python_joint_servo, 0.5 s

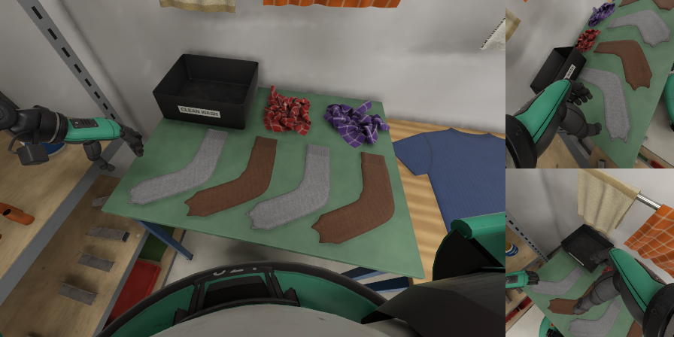R joints 113 30 -76 81 -84 86 -114, 505 -23 1371, -20 40 -89, 97 -1 -22, 96, tips 15 -12 123, 21 106 124, 4 106 125, -13 107 122, -28 104 102. L joints 16 64 -17 113 83 -67 -29, 427 258 1024, 0 1 -100, -58 82 1, 55, tips 15 -12 124, 21 -82 125, 4 -82 125, -12 -82 122, -27 -85 109. Torso joints 377. Base. Head -9 54. Camera 80 -11 1424, 56 -9 -82, -15 -99 0
right.servo_j([1.977, 0.527, -1.332, 1.418, -1.468, 1.508, -1.988])
right.gripper.move(0.096)
right.move_thumb(0.015, -0.012, 0.123)
right.move_index(0.021, 0.106, 0.124)
right.move_middle(0.004, 0.106, 0.125)
right.move_ring(-0.013, 0.107, 0.122)
right.move_little(-0.028, 0.104, 0.102)
left.servo_j([0.284, 1.113, -0.291, 1.969, 1.449, -1.165, -0.505])
left.gripper.move(0.055)
left.move_thumb(0.015, -0.012, 0.124)
left.move_index(0.021, -0.082, 0.125)
left.move_middle(0.004, -0.082, 0.125)
left.move_ring(-0.012, -0.082, 0.122)
left.move_little(-0.027, -0.085, 0.109)
torso.move(0.377)
base.move(0.000, 0.000, 0.000)
head.move(-0.150, 0.950)

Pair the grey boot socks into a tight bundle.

right.servo_j([1.631, 0.523, -1.370, 1.463, -1.112, 1.000, -1.439])
left.gripper.move(0.056)
left.move_index(0.021, -0.082, 0.126)
left.move_middle(0.004, -0.083, 0.125)
left.move_little(-0.028, -0.084, 0.109)
